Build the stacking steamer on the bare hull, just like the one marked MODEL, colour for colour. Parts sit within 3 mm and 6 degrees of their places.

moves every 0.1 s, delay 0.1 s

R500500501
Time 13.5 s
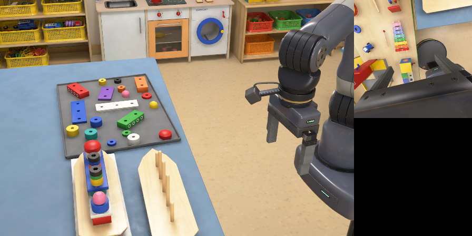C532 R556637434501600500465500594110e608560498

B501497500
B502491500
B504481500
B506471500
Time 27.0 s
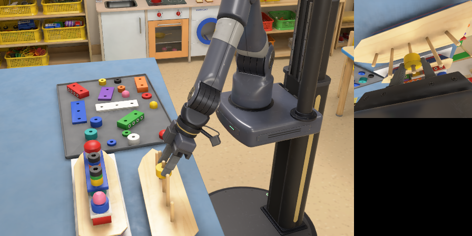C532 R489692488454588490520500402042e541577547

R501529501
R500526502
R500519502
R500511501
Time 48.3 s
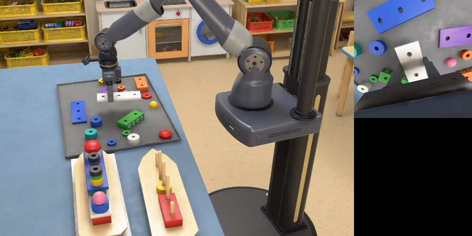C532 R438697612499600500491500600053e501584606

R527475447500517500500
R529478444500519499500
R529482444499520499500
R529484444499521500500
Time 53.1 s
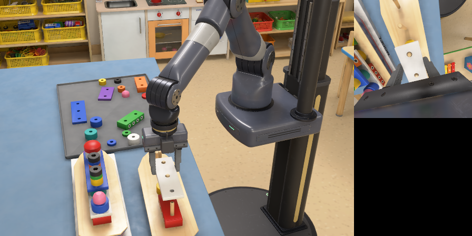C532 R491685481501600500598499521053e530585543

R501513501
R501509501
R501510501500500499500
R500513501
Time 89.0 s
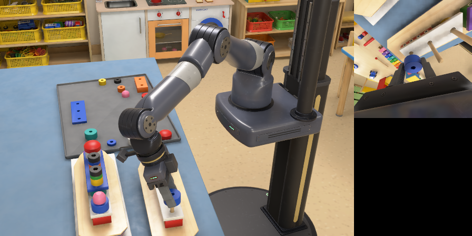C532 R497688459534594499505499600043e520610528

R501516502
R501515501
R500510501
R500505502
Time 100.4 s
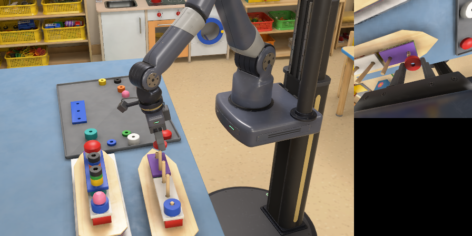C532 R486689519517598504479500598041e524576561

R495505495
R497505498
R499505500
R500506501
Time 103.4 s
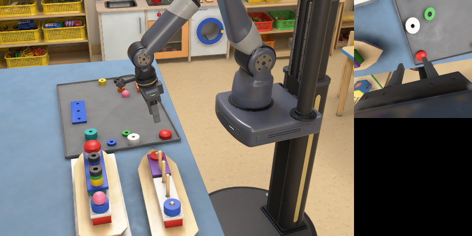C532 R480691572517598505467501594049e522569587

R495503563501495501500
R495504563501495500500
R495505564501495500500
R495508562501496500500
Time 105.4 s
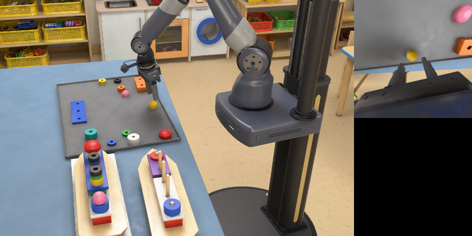C532 R475704628515598508454500589046e511576612

hold
R501507500
R501515500
R501520500
R500521500
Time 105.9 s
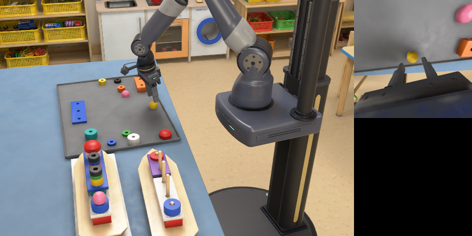C532 R475709628516598508454500589046e507579613

R500517500
R500511500
R500505500
hold
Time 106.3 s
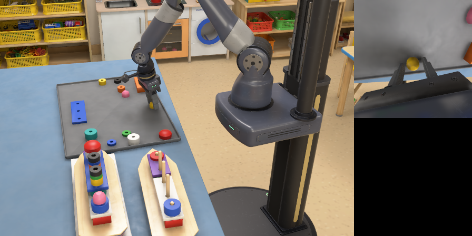C532 R475715628516598508454500589046e504583614

hold
hold
R501499500500500500474
hold
hold
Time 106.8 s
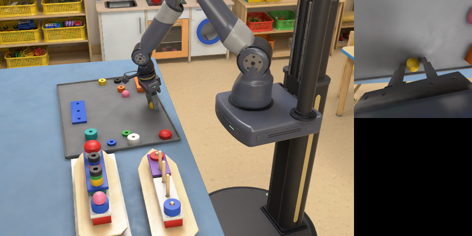C532 R475715628516598508454500589038e504582614

hold
hold
hold
R500495500
R500487499
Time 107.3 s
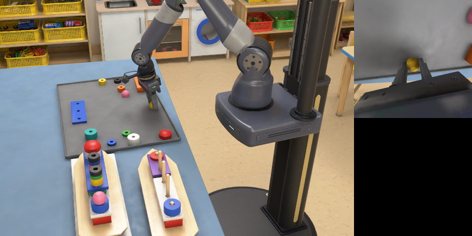C532 R475715628516598508454500589031e504582614

R501479491500499500500
R502474477500498500500
R503473462500496500500
R503475449500494500500
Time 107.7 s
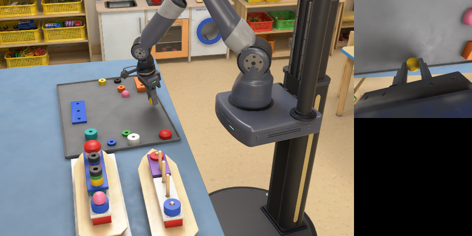C532 R475704619515598509451500587031e511575607

R503478440500493500500
R503481438499492500500
R504483438499491500500
R504483437499490499500
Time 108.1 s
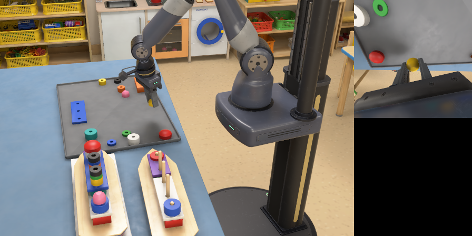C532 R477697596514598511443499582031e519570592

R503483438499490499500
R503483438499490500500
R504483437499490500500
R503483437499490500500
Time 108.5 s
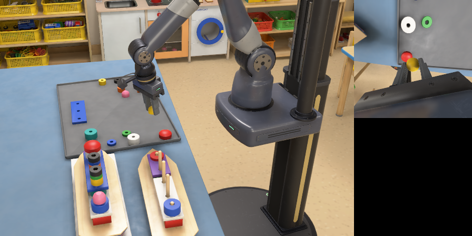C532 R478688566512598513429500571031e524569581

R503483437499490500500
R503484438500491500500
R503486438500492500500
R503489439499493499500
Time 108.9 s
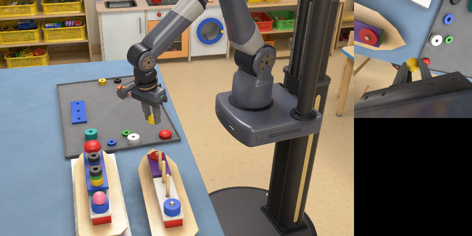C532 R480682538510598515420499560031e527571570

R503495444499494499500
R502503455499495500500
R502510469
R501513484
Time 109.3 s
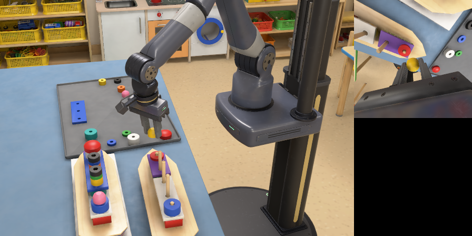C532 R481682519510598515416500555031e525577559

R500510495
hold
hold
hold
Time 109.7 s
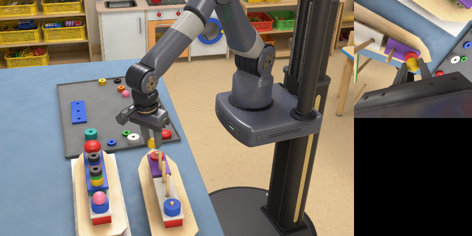C532 R481685516510598515416500555031e524578557

hold
hold
R500499502
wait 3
R504502502
R507506503
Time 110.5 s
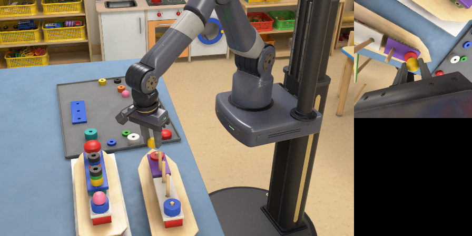C532 R482686517510598515416500555031e524578557

R507510503
R505512503
R503510502
R502507502
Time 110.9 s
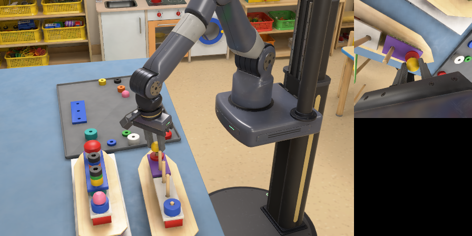C532 R484690518510598515416500555031e524579556

R501506501
R500506501
R500506501
R500506502
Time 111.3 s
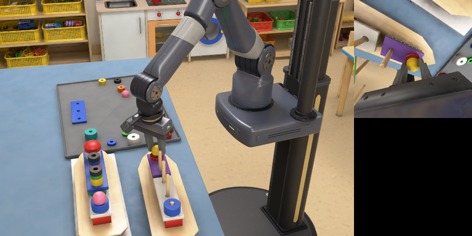C532 R484693518510598515416500555031e523580555

hold
hold
hold
R501499500500500500510
R501500500500500500508
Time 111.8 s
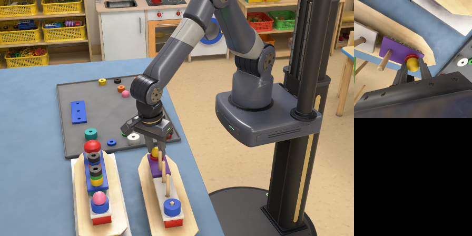C532 R484694518510598515416500555031e522580555

hold
hold
R500494502
R500485502
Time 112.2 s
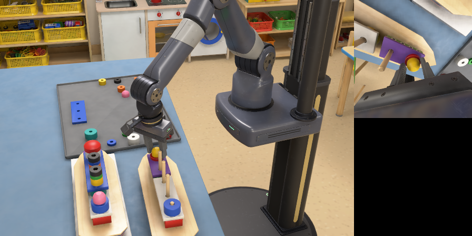C532 R484694518510598515416500555039e523580555

R497478505
R490477511501499500500
R478482522501498499500
R465492534502496499500
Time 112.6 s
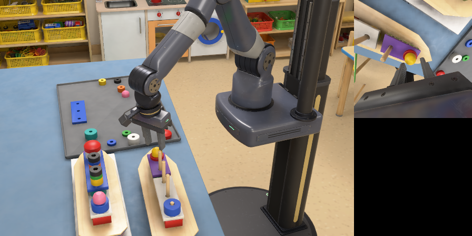C532 R481686521510598515416500554039e523577560

R457500542503495498500
R454505544504494498500
R452508546504493498500
R453508546504493498500
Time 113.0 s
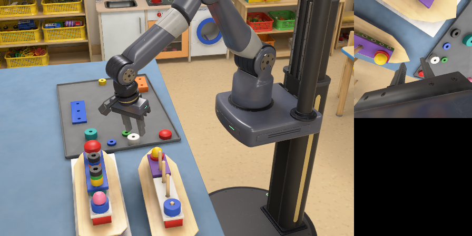C532 R462686538511597520412500547039e512582565

R452509546504493499500
R452510546505493499500
R454512544505493499519
R455515543504494499500
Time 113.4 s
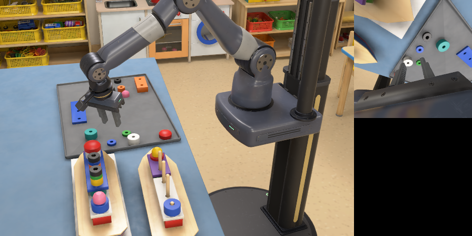C532 R438691560512595528407501536039e498592571

R461519538503495499500
R469521530502496500500
R480520520502498501500
R489518511
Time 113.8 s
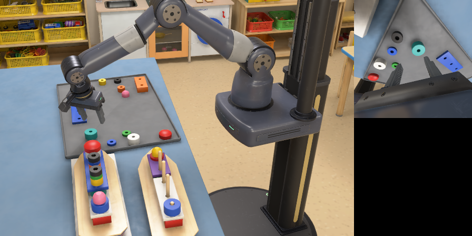C532 R424700573511594532405501531058e488604575

R496512504
R500505501
hold
hold
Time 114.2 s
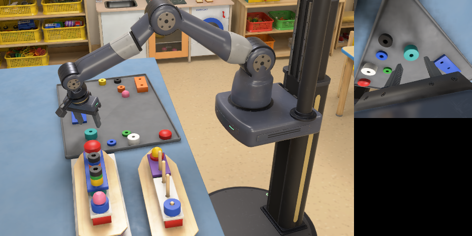C532 R423704574511594533405500531058e487606576

hold
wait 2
R501499499
hold
hold
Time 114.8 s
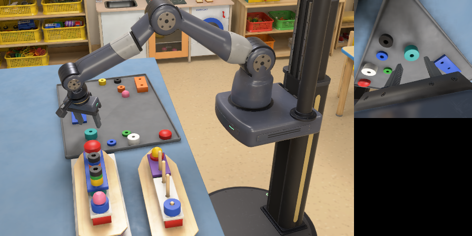C532 R423703574511594533405500531058e487606575

hold
R501506501
R500514501
R500520501
R500521501
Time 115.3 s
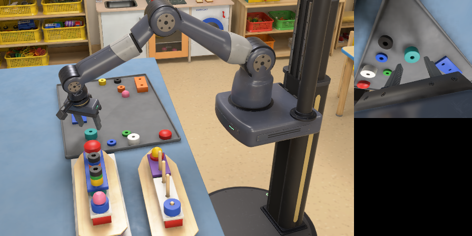C532 R422709574511594533405500531058e486609575

R501517501
R501511501
hold
hold
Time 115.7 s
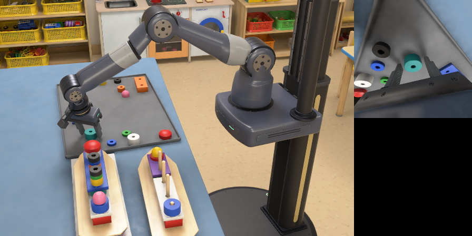C532 R423714574511594533405500531058e484612575

hold
R501500500500500500474
hold
hold
